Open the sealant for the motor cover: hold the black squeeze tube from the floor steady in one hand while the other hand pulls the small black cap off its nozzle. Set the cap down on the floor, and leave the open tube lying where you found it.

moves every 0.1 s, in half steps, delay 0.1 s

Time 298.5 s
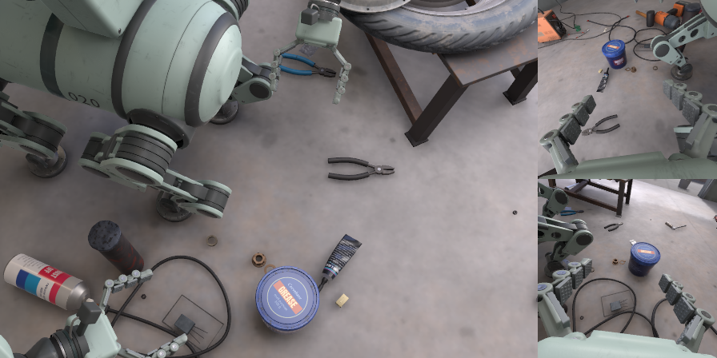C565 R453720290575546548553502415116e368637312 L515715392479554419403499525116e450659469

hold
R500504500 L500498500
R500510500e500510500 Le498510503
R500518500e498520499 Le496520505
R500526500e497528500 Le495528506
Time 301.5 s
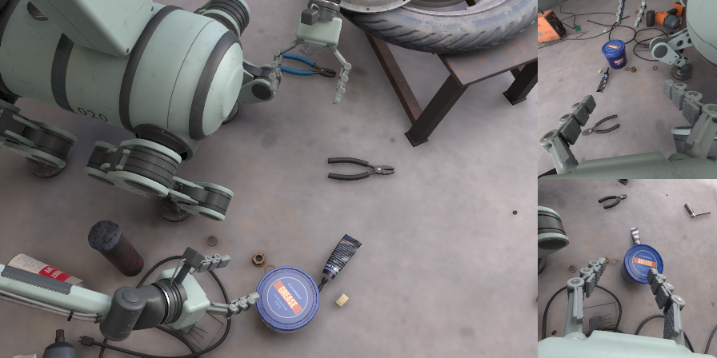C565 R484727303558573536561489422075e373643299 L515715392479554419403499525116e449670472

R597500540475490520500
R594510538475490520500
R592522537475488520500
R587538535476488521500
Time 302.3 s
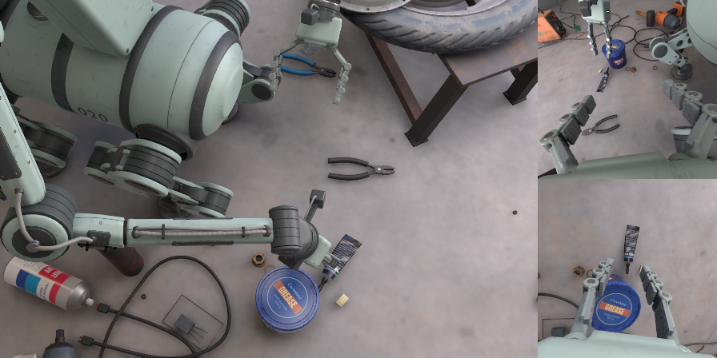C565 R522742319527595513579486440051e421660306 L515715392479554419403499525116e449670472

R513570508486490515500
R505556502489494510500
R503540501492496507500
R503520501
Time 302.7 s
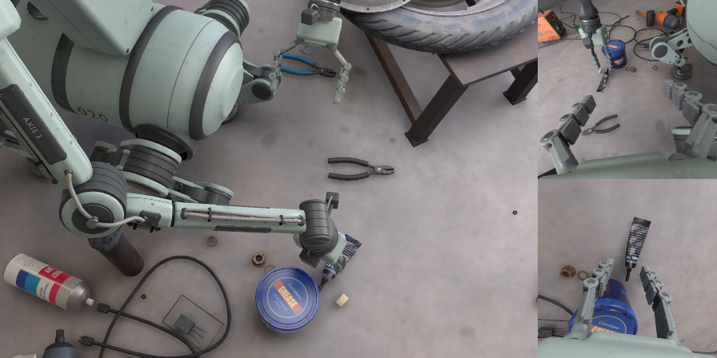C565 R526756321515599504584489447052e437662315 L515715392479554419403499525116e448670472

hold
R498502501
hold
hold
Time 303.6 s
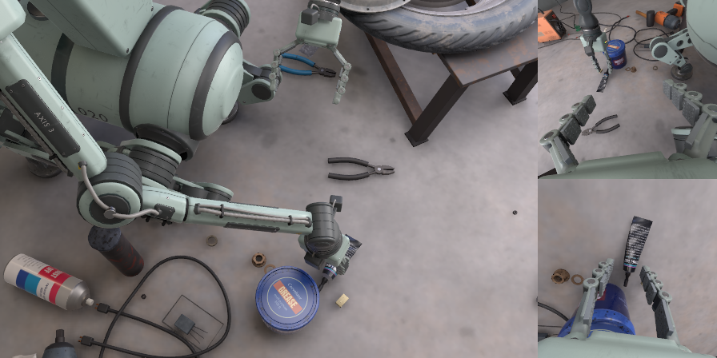C565 R528761321515599504584490447051e443662319 L515715392479554419403499525116e448670472

R513540500
R504532501
R503524501
R501516502
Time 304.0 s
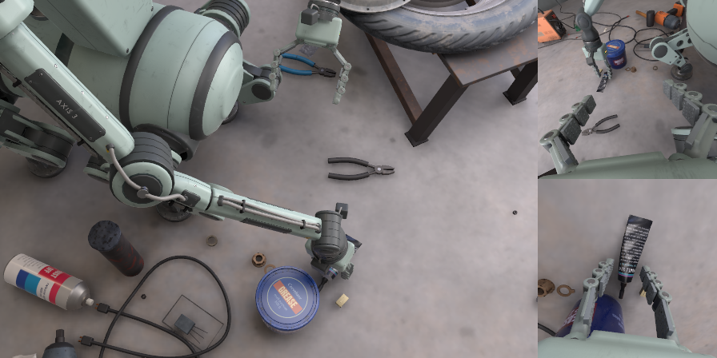C565 R531770321514599504584490446051e455659326 L515715392479554419403499525116e448670472

hold
R502502499
R500502500
R500500500498500501476
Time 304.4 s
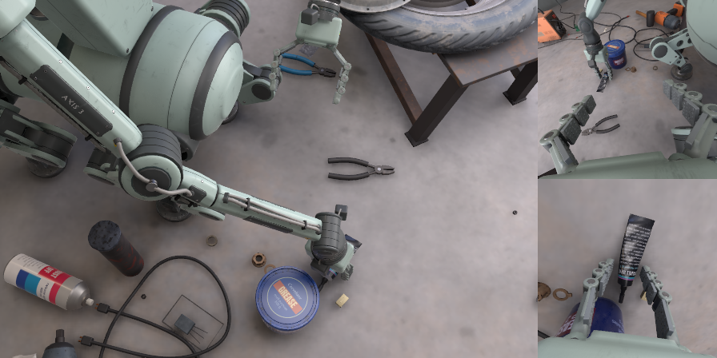C565 R531772321515599504584490446052e456658327 L515715392479554419403499525116e449670472

hold
hold
hold
hold
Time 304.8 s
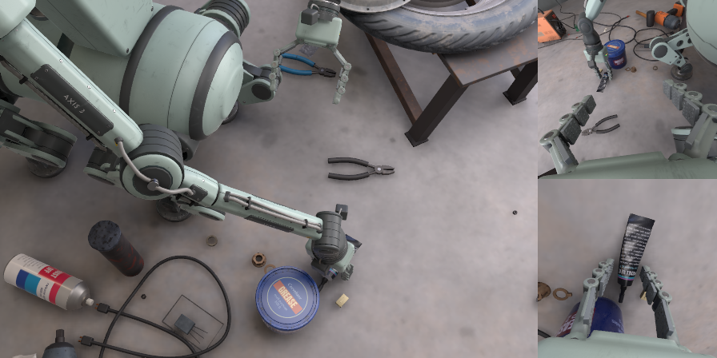C565 R531772321514599503584489446049e456658327 L515715392479554419403499525116e449670472

hold
hold
hold
R498502501500500500492
hold
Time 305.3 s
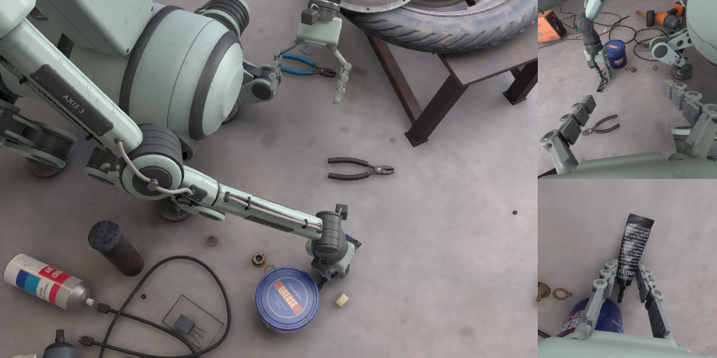C565 R531772321515599503584489446034e456658327 L515715392479554419403499525116e449670472

hold
hold
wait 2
R500484500
R500468500 L501500497500500500460
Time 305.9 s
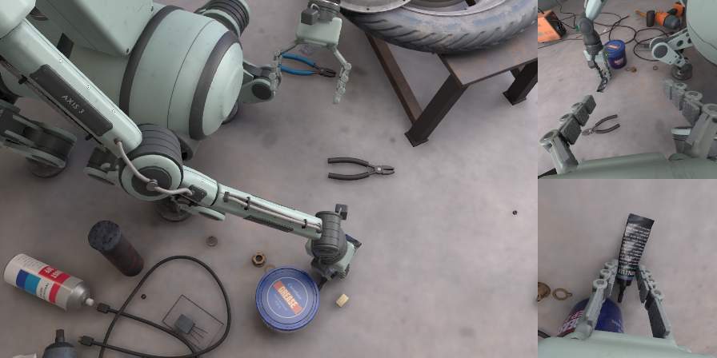C565 R531772321515599503584489446034e456659327 L515715392479554419403499525116e448670472

R504466501499490498500e470504468 L506498492500504494460
R501476502499480496500e477500472 L510500486502508487460
R500480500498472494500e479502478 L517500481502510482500
R500482500496466495500 L520498474501512478500
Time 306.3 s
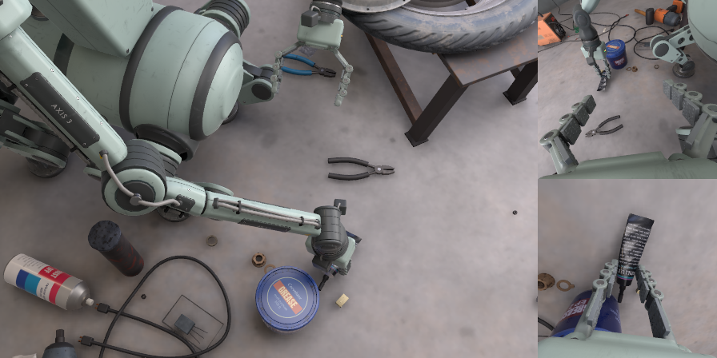C565 R531766321516599503587487453034e450660321 L516715391479555420404503528116e450671471

R501482502494466496500 L523498468501516474460
R501480504494466494500 L526498465503518471460
R501482504495464493500 L526500467504518471460
R499484503495464493500 L528498465503520471460
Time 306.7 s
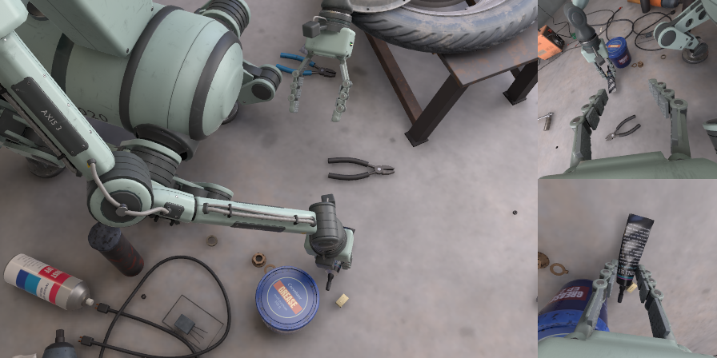C565 R531761322519598503596482478034e445660317 L521715384480560423410521539076e456671468

R500482506494466494500 L528498465503520471460
R500482506494466494500 L528498465503520471460
R500482506494466494500 L528498465503520473468
R500484506491466493500 L528498465505522473500
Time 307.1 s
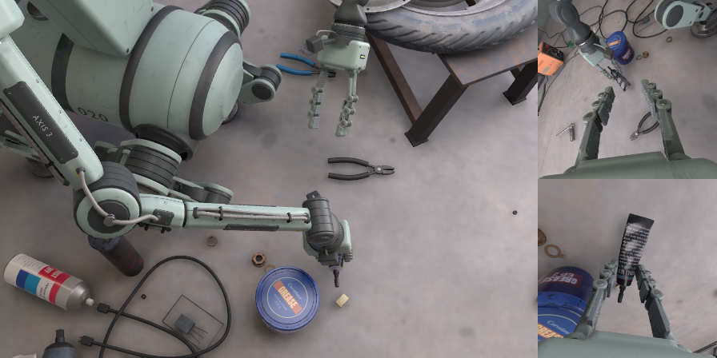C565 R531757323523597504597477506034e442660313 L527714376483566427424538553045e465671464

R501484508491466493500 L526498465505522473500
R501484508492466494500e494490477 L526498465503522473500
R500482511492466494500 L525498463503524473500
R500482511492466494500 L527498463503524473500
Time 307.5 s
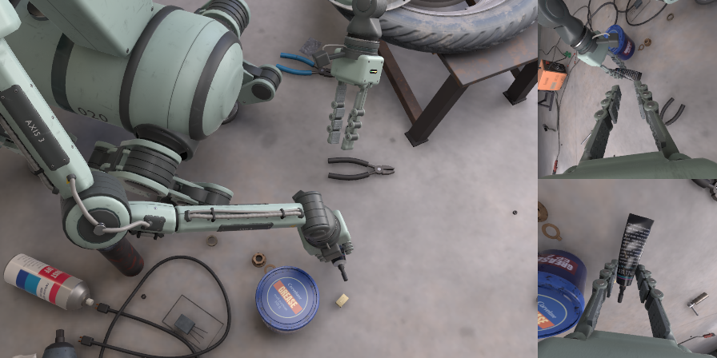C565 R531753325528596504589473536034e439658307 L534714367485573433447551567026e476669458

R500486511492466494500 L528500465504524475500
R500486511491466493500 L526502465506524475500
R500486513491466493500 L525500463506524475500
R498486513489466493500 L525502463505524477500
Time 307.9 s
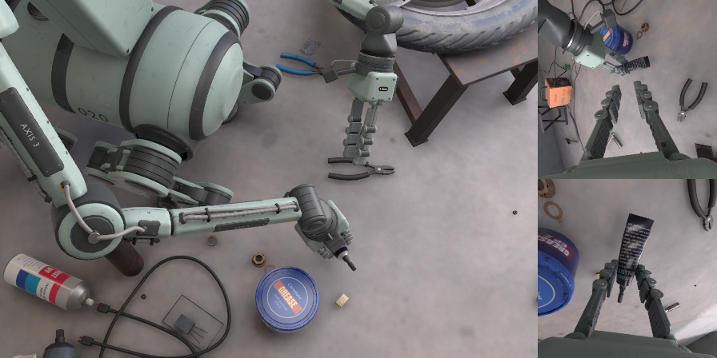C565 R531750327531595505577472557034e437657305 L539714360487577438468556576026e482667454

R498486513489466493500 L525504463505524477500
R501488515489468493500 L523506462506526476500
R501488515489468493500 L521508463506526476500
R499488515489468493500 L521512463505526477500
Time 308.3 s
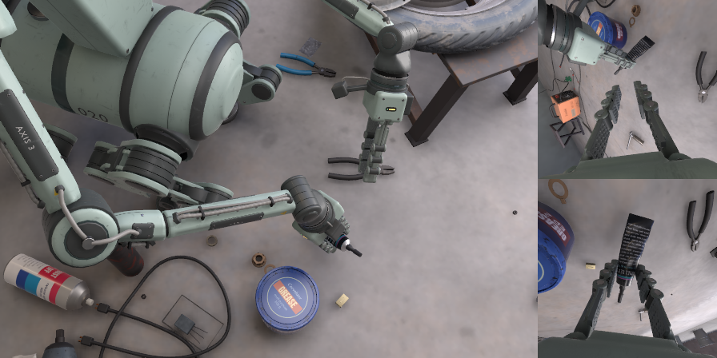C565 R531748330534594505558474577034e436655302 L545715352489582444495556583026e491663446

R499488515489466493500e503486484 L517516464505528479500
R498488513487466494500e505486483 L511520464505528479500
R498488513487468494500e503490486 L504526471506524481500
R499490515489470493500e503492490 L498530477507522483500
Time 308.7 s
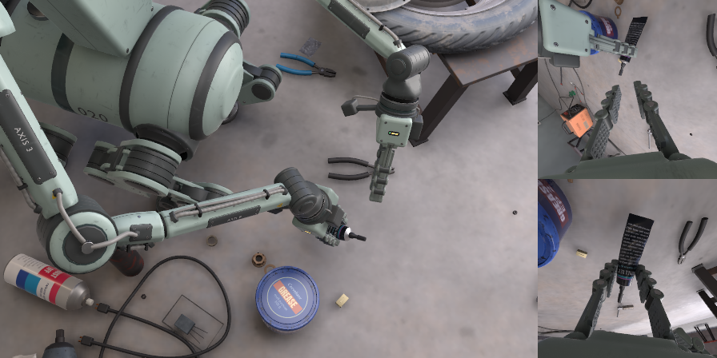C565 R531745333538592506535480591034e437653299 L548719343491586449522551583026e497658437

R500490513490472495500 L495526485505520485500
R499492509490476495500 L492522490504516488500
R499494509492482496500 L492518496503512490500
R500494506495488498500 L495510498502510493500
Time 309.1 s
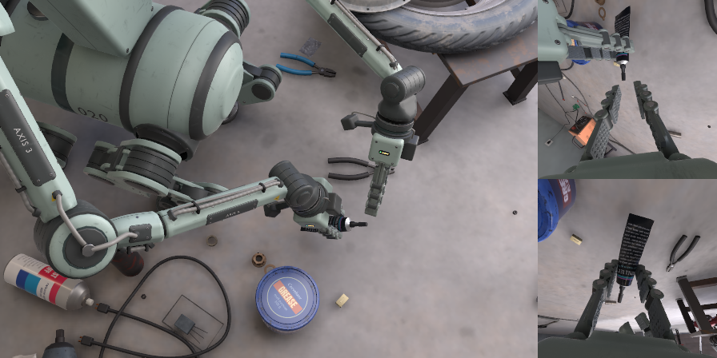C565 R531743336541591506514487598034e437651297 L547725340493589454540544580026e498656432

R501496504497494499500 L497506499
hold
hold
hold
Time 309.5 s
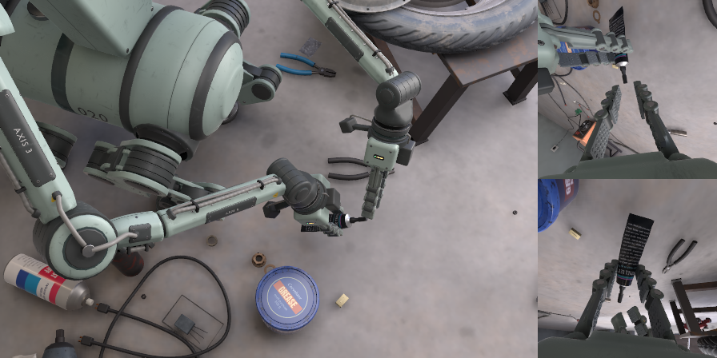C565 R531742337541591506508489599034e437651297 L547727339494589455545542579026e498656432

L494512494
L490522489
L489526487499502498500
L490522491
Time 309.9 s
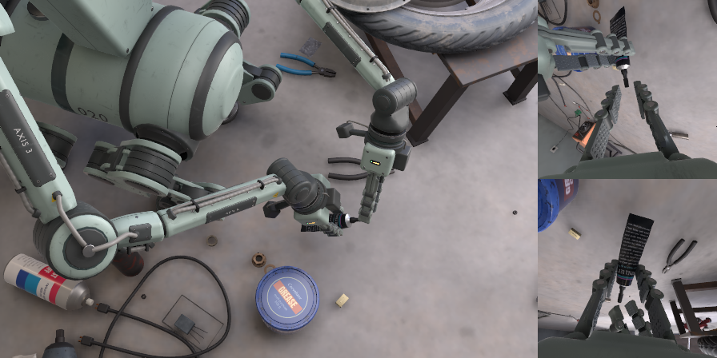C565 R531742337541591506508489599034e437651297 L545730337494589455545543579026e497656430

L492516494
L494510496
L499506498
hold
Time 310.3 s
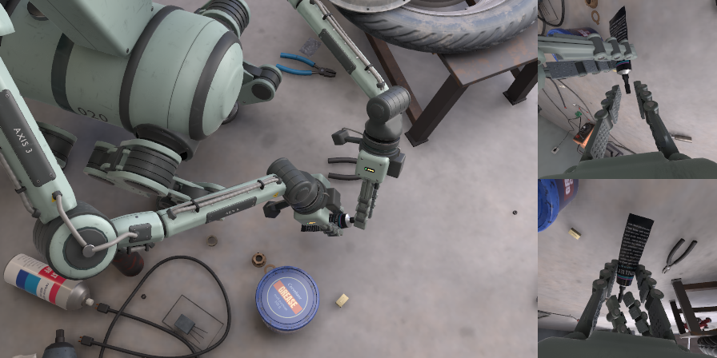C565 R531742337541591506508489599034e437651297 L544733336494589455545542578026e496656428

hold
R500500500500500500508 L500498500500500500474
L500500500
hold
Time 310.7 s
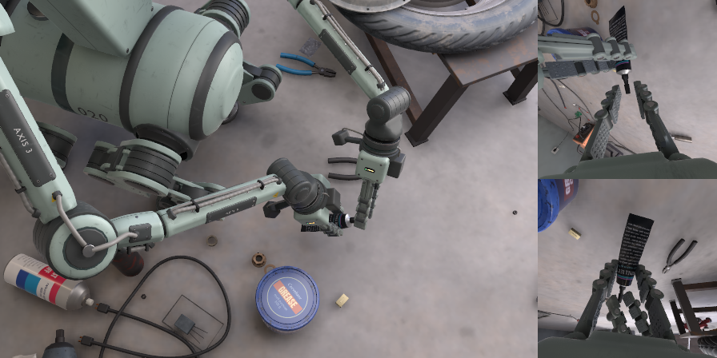C565 R531742337541591506508489599034e437651297 L544733336494589455545542578024e496656428

hold
hold
hold
hold
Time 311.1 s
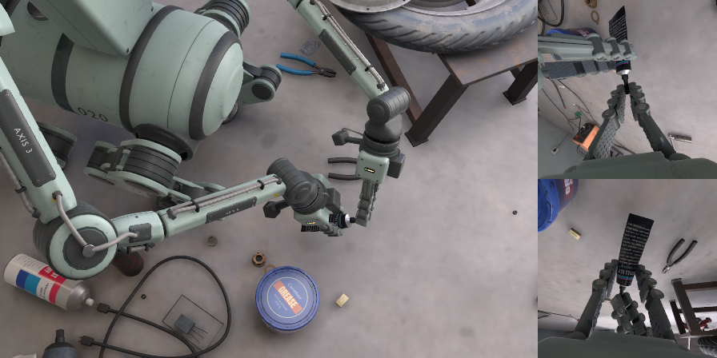C565 R531742337541591506508489599034e437651297 L544733336494589455545542578009e496656428

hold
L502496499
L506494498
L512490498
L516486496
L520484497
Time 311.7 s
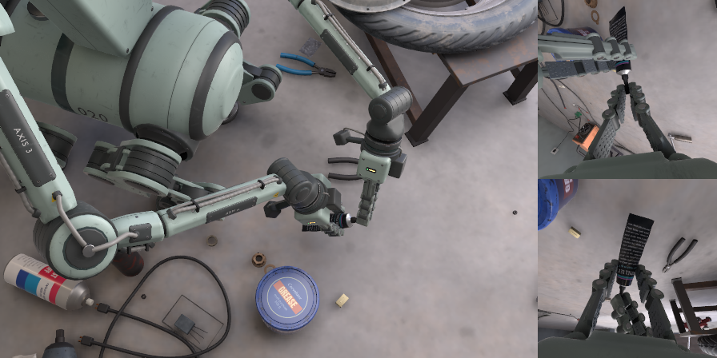C565 R531742337542591506508489599034e437651297 L545732336494589455545542578008e497655428

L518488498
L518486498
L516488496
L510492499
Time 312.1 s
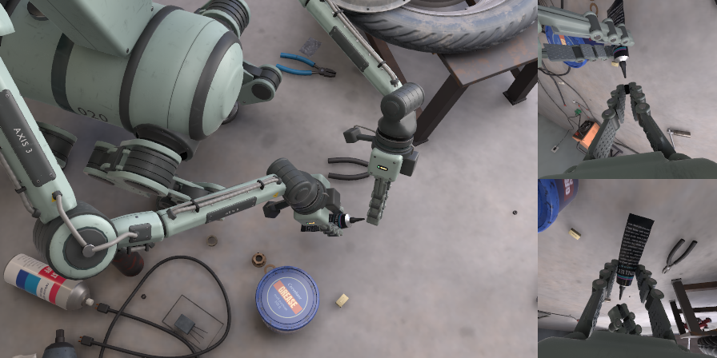C565 R531742337541591506508489599034e437651297 L549729335494589455545542578009e499653426

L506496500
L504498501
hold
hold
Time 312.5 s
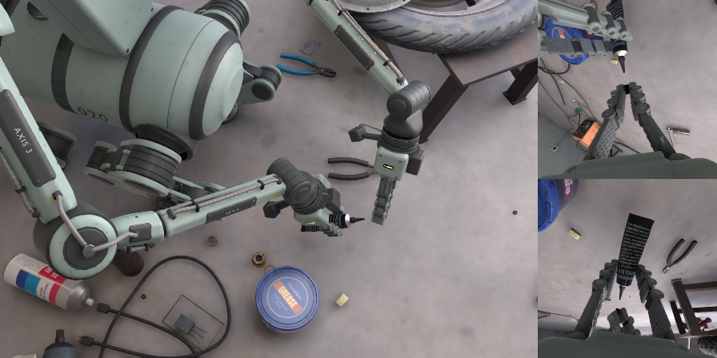C565 R531742337541591506508489599034e437651297 L551728335494589455545542578009e500652425

hold
L499498498e516492509
Le529484517
L501500502e534478518
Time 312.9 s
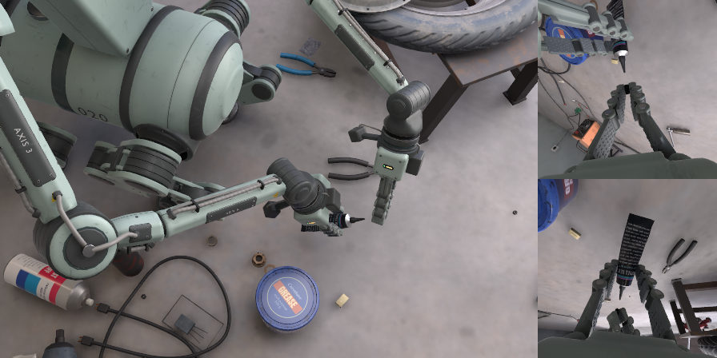C565 R531742337541591506508489599034e437651297 L551728335495589455545542578009e502651426

Le533476516
Le532476512
Le531474510
Le530472506
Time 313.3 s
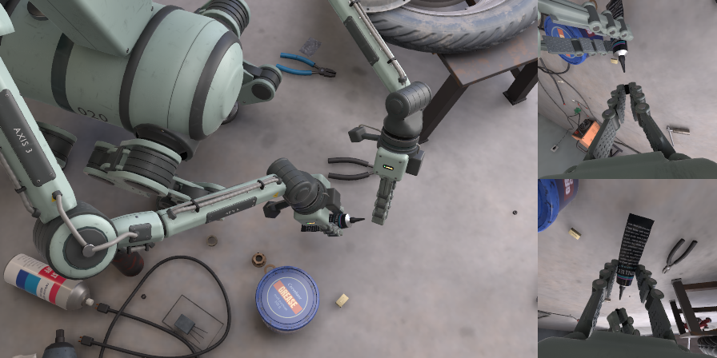C565 R531742337541591506508489599034e437651297 L551728335495589455545542579008e509646429

Le529472504
Le528470501
Le527468499
Le524468496
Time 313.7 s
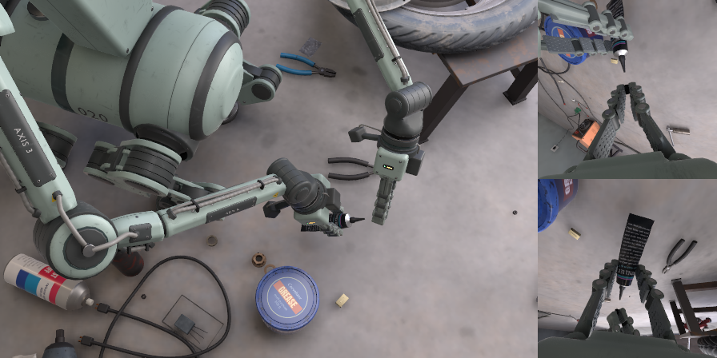C565 R531742337541591506508489599034e437651297 L551728335495589455545542578008e515640431

L500500500e521468494
Le520468491
R499500498502504499500 L497502503501496504500e515478495
R500502494504510501500 L494504506500488506500e508492504
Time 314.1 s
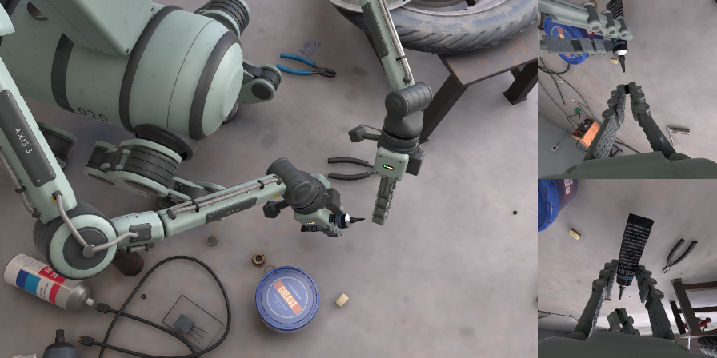C565 R531742337541591506508489599034e437651297 L551728335495589455545542578008e520633429

R501506491508516504500 L493510509499480509500
R501506491508522506500 L491512512500474511500
R500508489511526507500 L488516513500472513500
R500510487511528507500 L486516515501468515500
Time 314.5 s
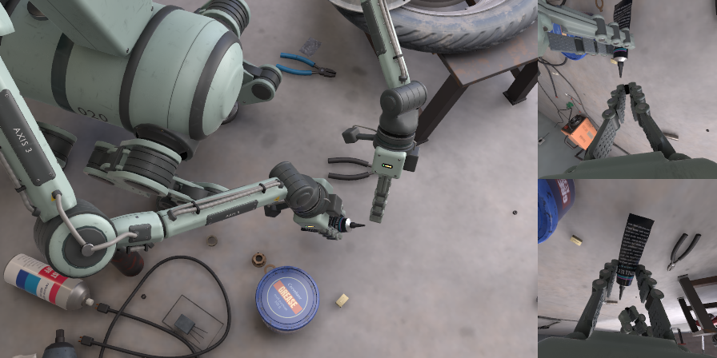C565 R531743335540591506520485597034e437652298 L549730337495589454531545584008e521632432

R499510485511528507500 L487516517501468515500
R500508487510528505500 L489516517499468515500
R502508487510528505500 L489518517499466515500
R502510487510530505500 L486516515499466515500e503502514
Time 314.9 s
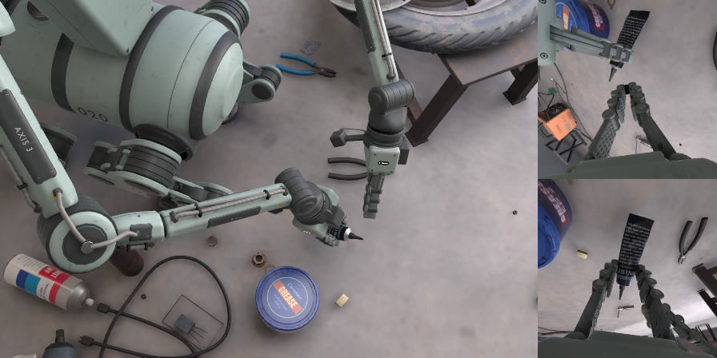C565 R531745332537593506541478588034e436653300 L547733341497589454504547588008e521634436

R502510487510530505500 L486516515499468515500
R500510487511528507500 L489516517499468515500
R500510489511528507500 L486518515499468515500
R502510487508530506500e507504508 L488516515499468515500
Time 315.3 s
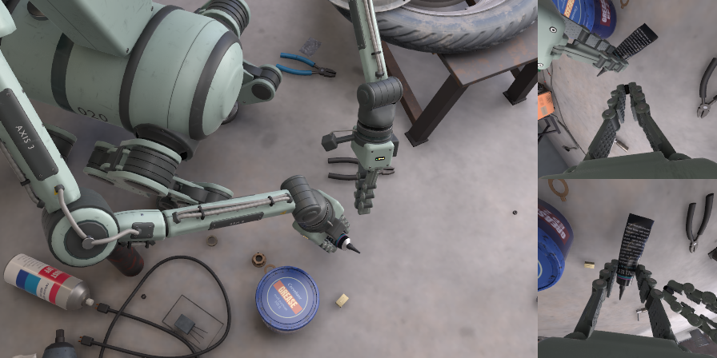C565 R531748330534594506561474575034e436655303 L544737344499588452476546585008e521635439

R502510489508530506500 L486516515499466515500
R502510489508530506500 L487518517499466515500
R500510489508530506500 L486518515499468515500
R500512489508530506500 L488518515499468515500
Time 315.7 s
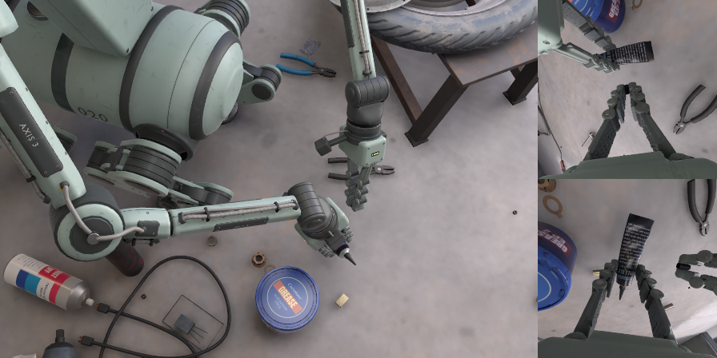C565 R532750327531595505578472557034e438656305 L541741348501588452450542576008e520637443

R501512491508528506500 L490518514497468516500e495510510
R501512491508528506500 L488520515497466516500
R499514490508530506500 L488518513497466516500
R499514492508530506500 L490518512497468516500
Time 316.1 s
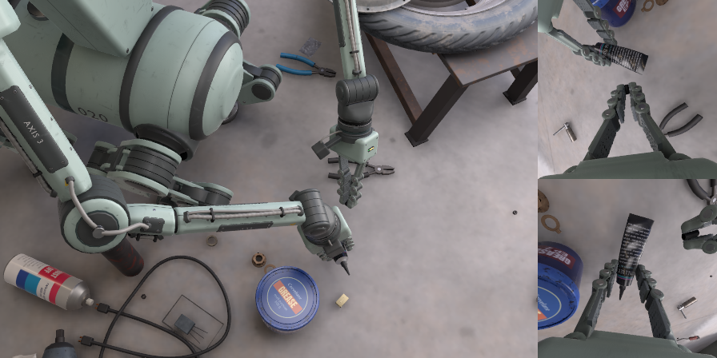C565 R532753324527596505590473533034e439658309 L538746351503587451425535557008e517641447

R499514492506530506500 L490520512497468516500
R502512493506530506500 L490522512497468516500
R502512495506530504500 L490522512497468516500
R500514494506530504500 L491520512497468514500
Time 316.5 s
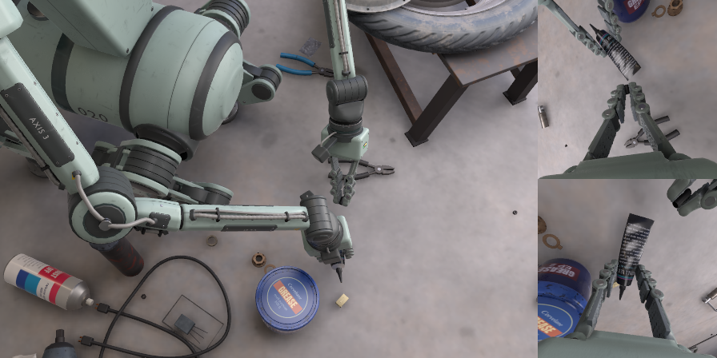C565 R532756323524597504596476512034e441659312 L536750354504586450412527538008e515644449

R500516494506530506500 L489522510497468514500e484518508
R500516494506530506500 L489522510497468516500
R501514496506530504500 L491522510497468516500e484516504
R499514496504530505500 L493524509495466517500e482516502
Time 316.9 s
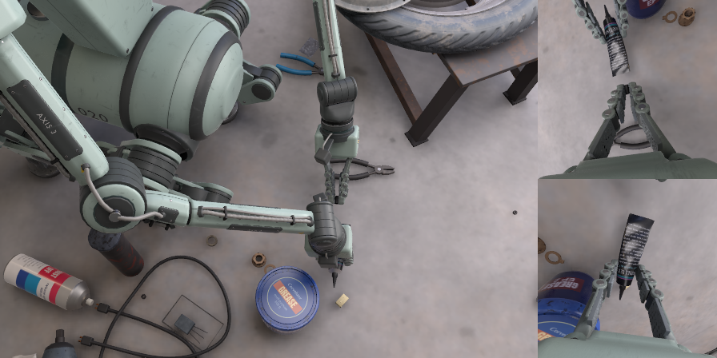C565 R532760322521598504597480488034e444660316 L533754356507586449402516514008e511648451

R501514497504532505500 L490524508495468517500
R501514497504530505500 L491522505497470516500
R499514498506528504500 L492528507498476511500e466528499
R500512500504526505500 L490538508498486507500e459532493
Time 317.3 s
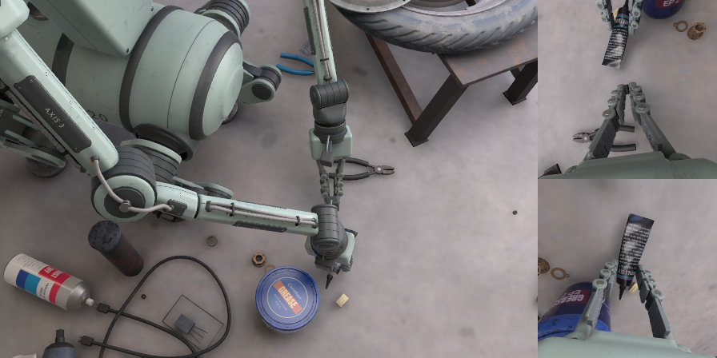C565 R532763321517598503592485465034e447660320 L532760358509585449401504489008e506652451

R500512500503522503500 L490544508499492503500e460528483
R500510500503520503500 L491542503e465524474
R499514498501514502500 L492536503e472516474
R500524500 L494528502500500500518e482510479
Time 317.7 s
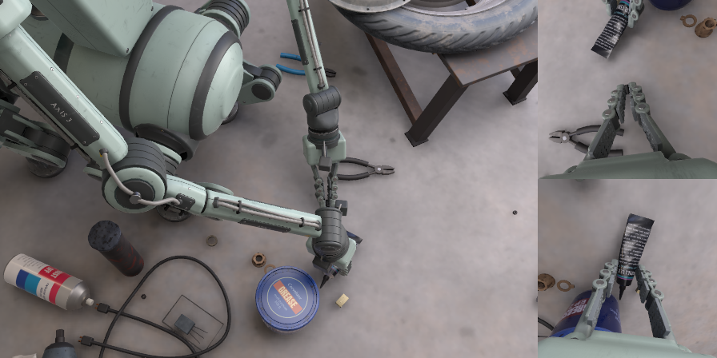C565 R532766321515599503585489448034e451660323 L529768359509585448402500482008e498658448

R500526500 L498514501
R500518500500500500518
R502510499
hold
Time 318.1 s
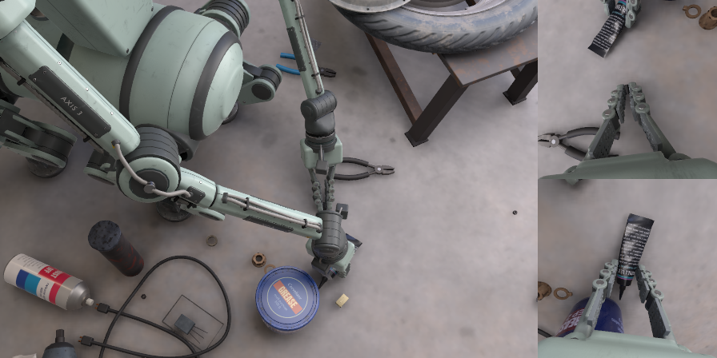C565 R532771321515599503584489446034e455659327 L529772359509585448402500482009e495660445

hold
R498500501 L502502499
hold
hold
